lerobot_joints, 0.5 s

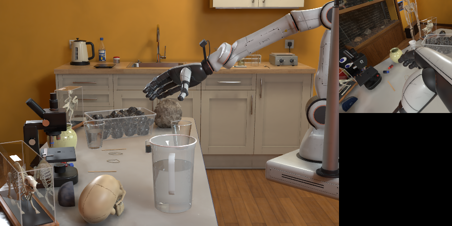R joints -32 -9 126 64 12 -11, 512 400 306, 3 77 -64, 100 -5 -1, 136, tips 21 -31 166, 30 164 167, 6 165 168, -18 166 163, -40 162 135. Torso joints 405. Camera -759 1622 604, 70 -69 -20, -70 -71 0
{"j1.pos": -32.1, "j2.pos": -9.3, "j3.pos": 126.3, "j4.pos": 63.6, "j5.pos": 12.0, "j6.pos": -10.8, "grip.pos": 100, "thumb_x.pos": 21.3, "thumb_y.pos": -30.8, "thumb_z.pos": 166.0, "index_x.pos": 29.9, "index_y.pos": 164.3, "index_z.pos": 167.2, "middle_x.pos": 5.5, "middle_y.pos": 164.7, "middle_z.pos": 168.4, "ring_x.pos": -17.8, "ring_y.pos": 165.6, "ring_z.pos": 163.0, "little_x.pos": -39.8, "little_y.pos": 162.3, "little_z.pos": 134.8, "t1.pos": 404.7}

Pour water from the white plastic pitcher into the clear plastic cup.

{"j1.pos": -57.2, "j2.pos": -8.7, "j3.pos": 132.0, "j4.pos": 69.4, "j5.pos": -18.9, "j6.pos": 18.8, "grip.pos": 100, "thumb_x.pos": 21.3, "thumb_y.pos": -31.1, "thumb_z.pos": 165.9, "index_x.pos": 29.9, "index_y.pos": 164.5, "index_z.pos": 167.1, "middle_x.pos": 5.5, "middle_y.pos": 164.8, "middle_z.pos": 168.4, "ring_x.pos": -17.9, "ring_y.pos": 166.0, "ring_z.pos": 162.4, "little_x.pos": -39.8, "little_y.pos": 162.3, "little_z.pos": 135.0, "t1.pos": 404.7}
